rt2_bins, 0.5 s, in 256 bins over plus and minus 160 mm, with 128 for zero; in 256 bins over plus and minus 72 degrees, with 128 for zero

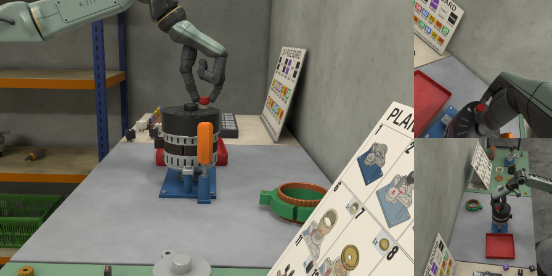R 641 -168 199, -1 0 -100, 91 -41 -1, 7, tips 18 38 148, 21 75 150, 8 54 76, -13 52 68. Base. Camera 238 -950 323, 45 86 -25, 89 -46 2

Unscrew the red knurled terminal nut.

0 128 128 128 128 128 128 223 129 112 131 126 144 132 128 128 128 128 128 128 128 128 128
